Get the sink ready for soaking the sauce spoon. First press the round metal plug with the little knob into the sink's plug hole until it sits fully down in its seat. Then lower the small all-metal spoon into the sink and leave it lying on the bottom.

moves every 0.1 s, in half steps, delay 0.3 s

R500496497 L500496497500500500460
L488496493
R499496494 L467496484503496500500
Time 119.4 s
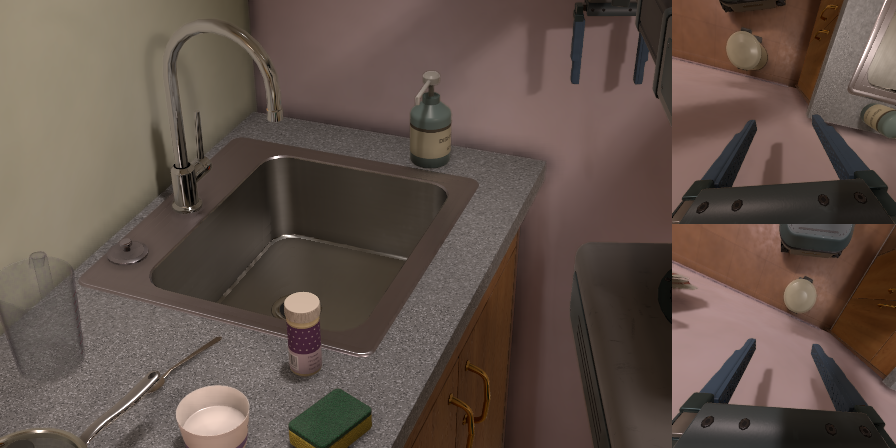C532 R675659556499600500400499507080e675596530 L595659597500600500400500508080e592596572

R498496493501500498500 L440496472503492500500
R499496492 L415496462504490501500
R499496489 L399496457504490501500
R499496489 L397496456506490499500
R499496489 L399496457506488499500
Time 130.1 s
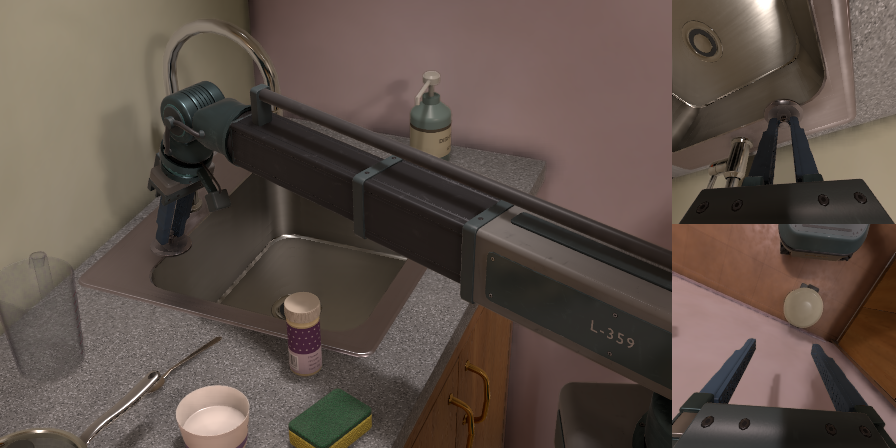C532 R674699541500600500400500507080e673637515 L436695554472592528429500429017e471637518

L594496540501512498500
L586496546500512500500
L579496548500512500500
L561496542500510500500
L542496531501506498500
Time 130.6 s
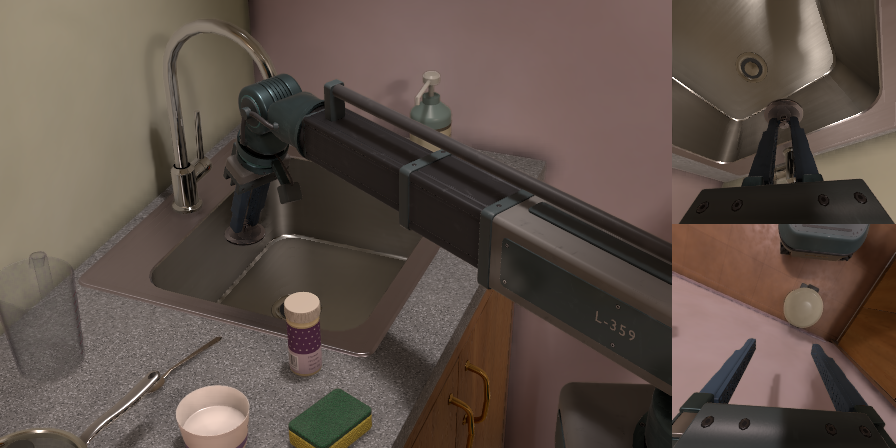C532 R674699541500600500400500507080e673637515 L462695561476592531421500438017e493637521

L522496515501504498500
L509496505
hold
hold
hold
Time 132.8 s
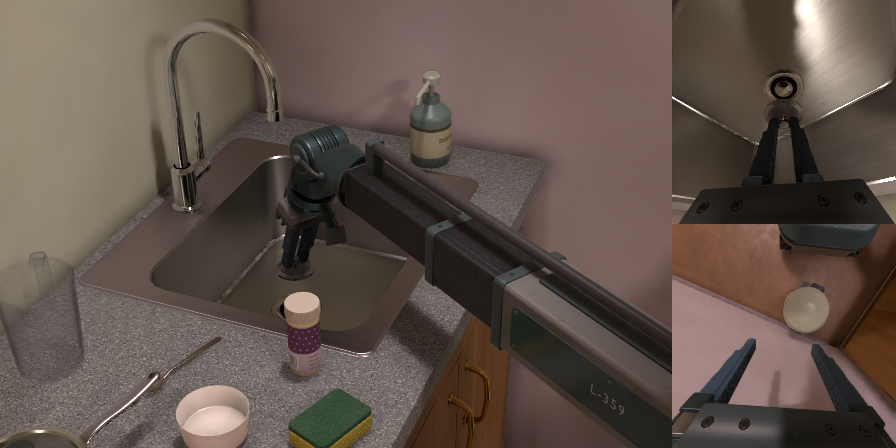C532 R674724540500600500400500507080e673661515 L476720571479593532417500445017e503661529

R501548498e500546503 L501544498e503546497
R501536498e499538502 L501532498e504538495
R501518498e499522502 L501516498e503522497
L501500498
hold
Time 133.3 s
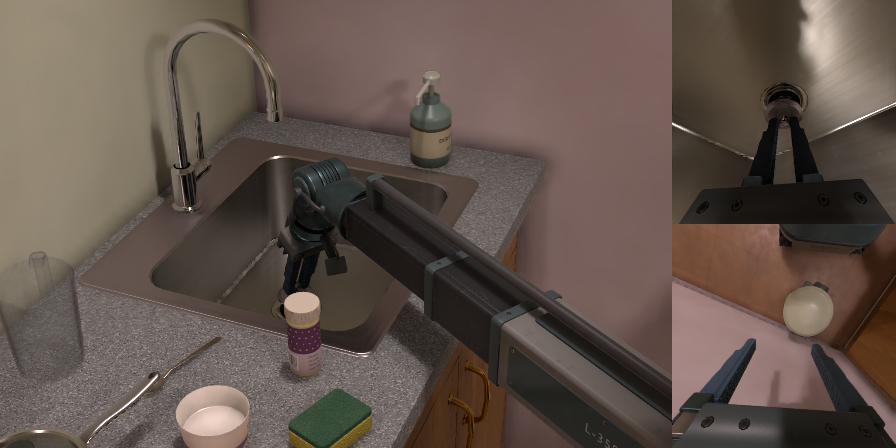C532 R674737541500600500400500507080e673674515 L476732571479592532417500445017e503674529

hold
hold
L498496499
L497496497
hold
hold
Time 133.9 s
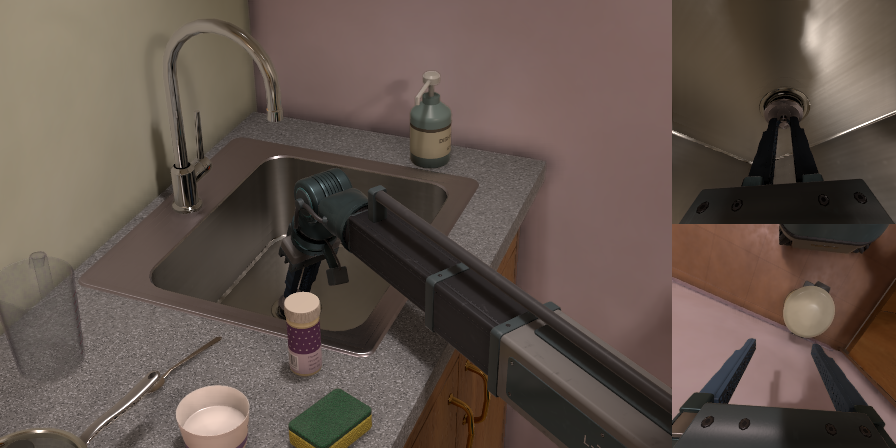C532 R674739541500600500400500507080e673676515 L476734571478592533417500445017e503676529

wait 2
R498498499 L501498498
R498504499e499508502 L501504498e502508501
R501514498e499516502 L501512498e502516501
R501516498e500520503 L500516497e502520501
R501510498
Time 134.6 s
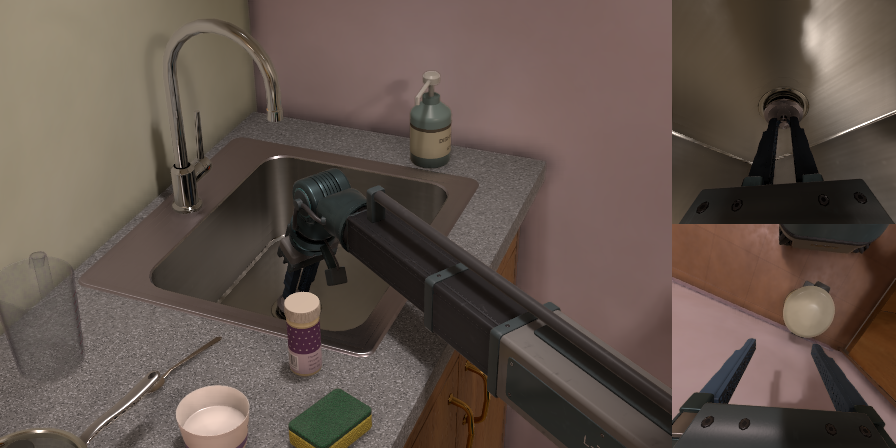C532 R674739541500600500400500507080e673677515 L476735571478592533417500445017e503677529

hold
R500498500
hold
hold
L500498500500500500500
hold
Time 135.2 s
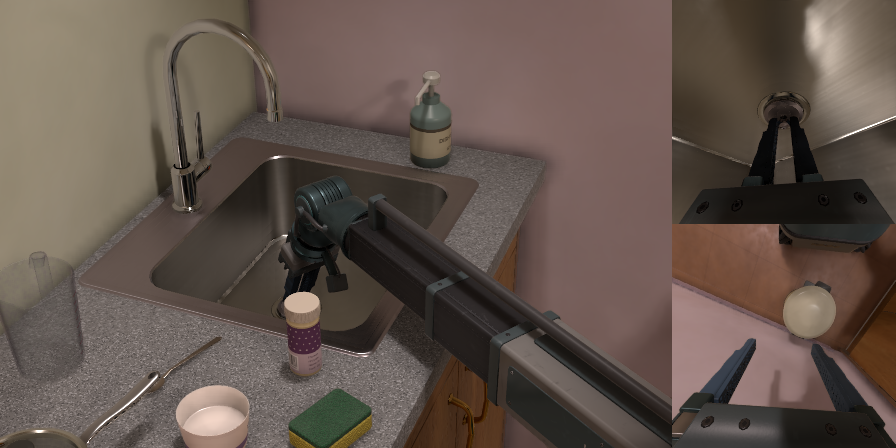C532 R674742540500600500400500507080e673679515 L476737571478591534417500444017e503679528

hold
hold
L500498500500500500500
hold
hold
hold
L500498500500500500516
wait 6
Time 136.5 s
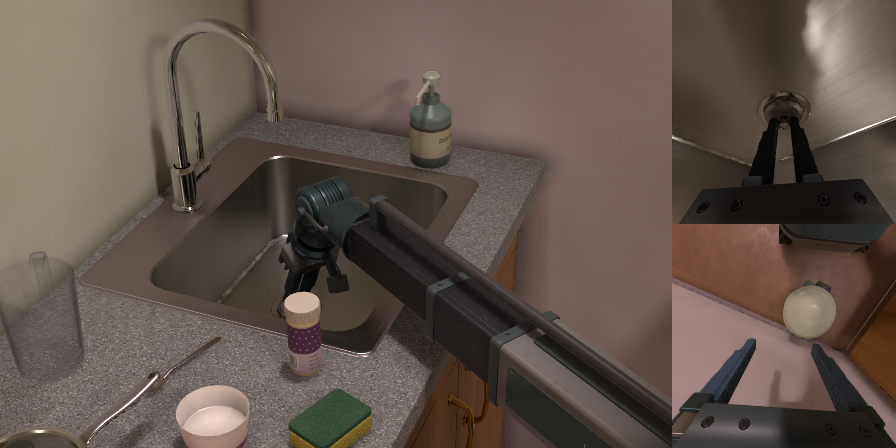C532 R674742541500600500400500507080e673680515 L476737571477591534417500444017e503680528

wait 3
R501498498
R501500498 L501498498
R501502498 L501500498
R500504497 L501502498
R500504497 L500504497
R501504498 L500504497
R500506500 L501504498
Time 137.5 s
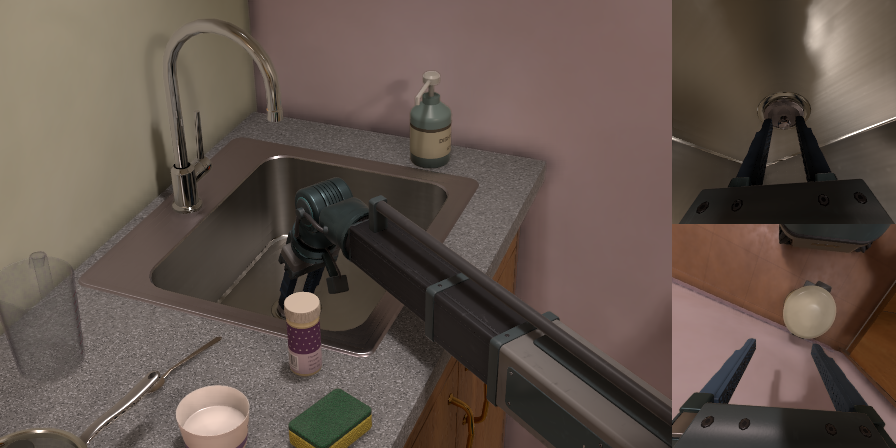C532 R674743541500600500400500507080e673680515 L476737571477591534417500444033e503680528

R500508500 L501508498
R498510499 L501512498
R499510502 L500516500
R497496503e500496500 L499502502498500499500e499496502
L497500503498500499500
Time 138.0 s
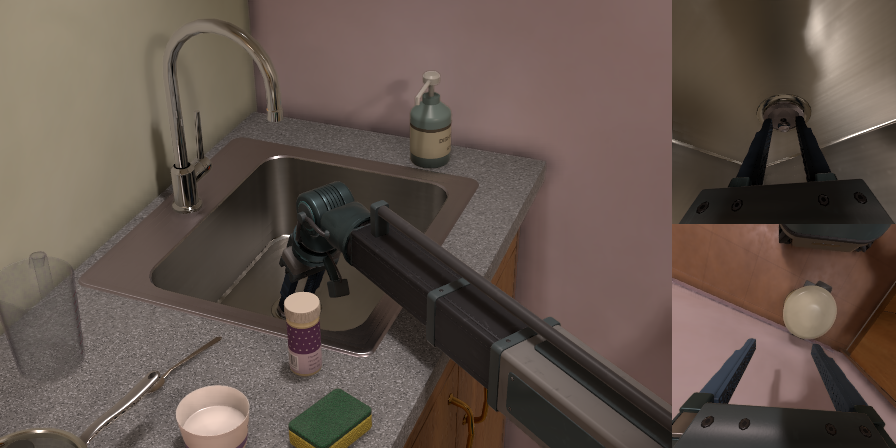C532 R674744540500600501400500507080e673682515 L476738571476591535417500444032e504682528

hold
hold
hold
R500496500 L497498503
R500488500e500490500 L497490503e497490503
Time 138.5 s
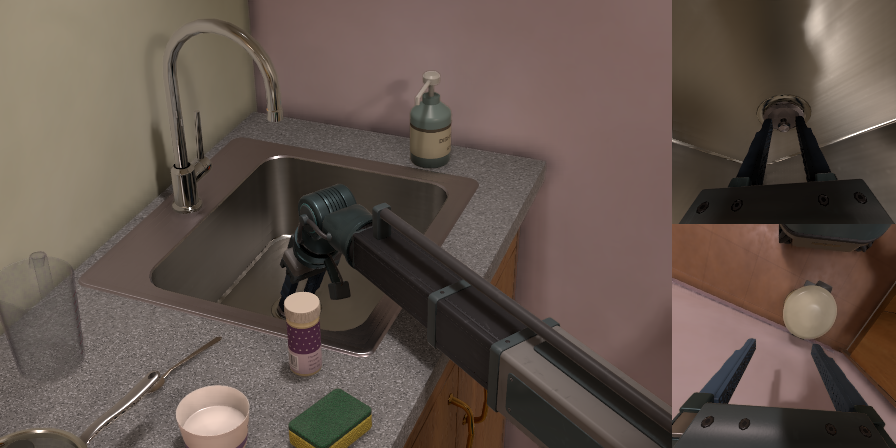C532 R674745540500600500400500507080e673682515 L476738571476590536417500444032e504682527

R500476500e500478500 L497476503e497478503
R498462499e500464500 L499460502e499464502
R500450497e500456500 L500448497e501456498
R501442498e500454500 L500440497e503454493
R501438498e500454500 L501436498e505454491
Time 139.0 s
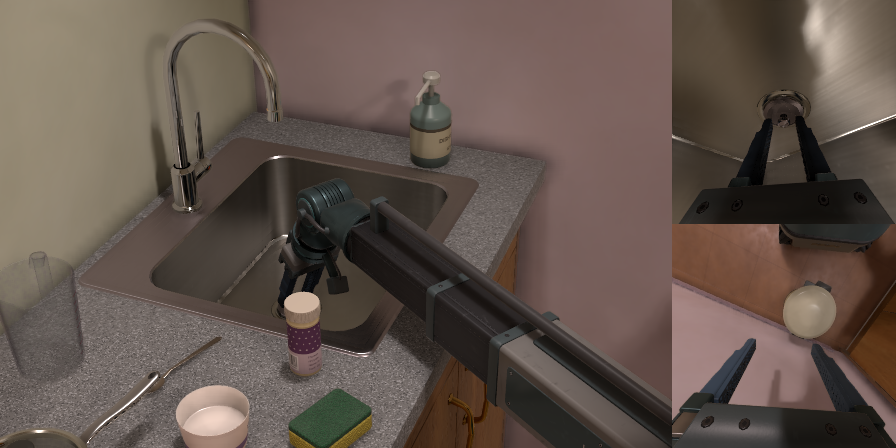C532 R674742541500600500400500507080e673680515 L475736571476590536417500444033e504680527

R501438498e500454500 L501438498e505454494
R501438498e500454500 L501440498e503454497
R501438498e500454500 L501440498e503454497
R501438498e500454500 L501440498e501454498
R500440497e500454500 L501442498e501454498
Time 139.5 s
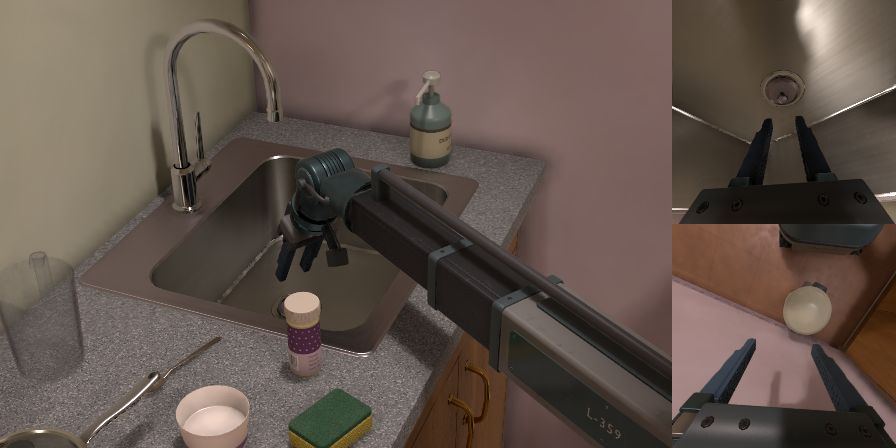C532 R674729541500600500400500507080e673668515 L475723571475589537417500444033e504668527

R500438497e500454500 L500440497e501454498
R501440498e500454500 L500442497e501454498
R501438498e500454500 L501442498e501454498
R501440498e500454500 L501442498e501454498
R500438500e500454500 L501440498e501454498
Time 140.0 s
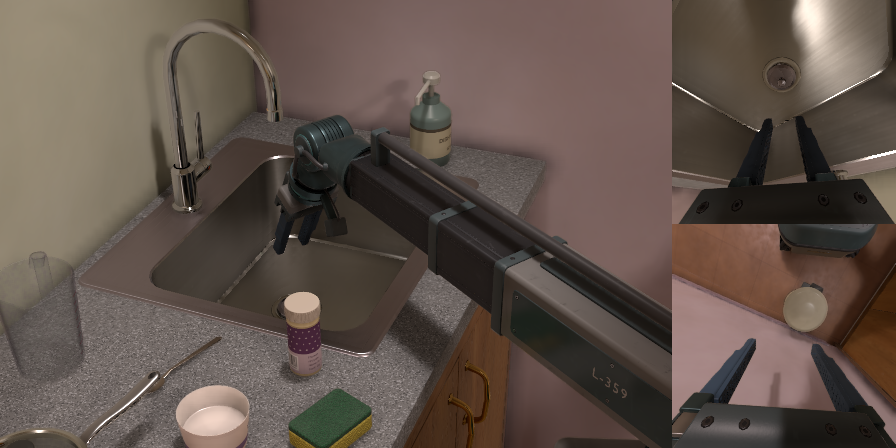C532 R674717541500600500400500507080e673655515 L475710571475589537417500444033e504655527

R500438500e500454500 L501440498e501454498
R500440497e500454500 L501442498e501454498
R500446497e500454500 L501448498e497454503
R501456498e500458500 L500458497e495458506
R501472498e500474500 L500472497e496474505
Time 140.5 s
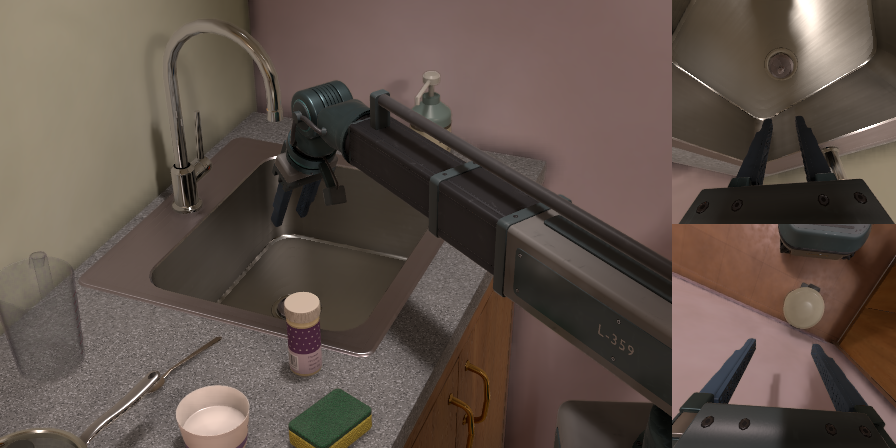C532 R674704541500600500400500507080e673643515 L475698571475589537417500444033e504643527

hold
hold
L495500483498508499500
L488502464497516497500
L480504442493524497500
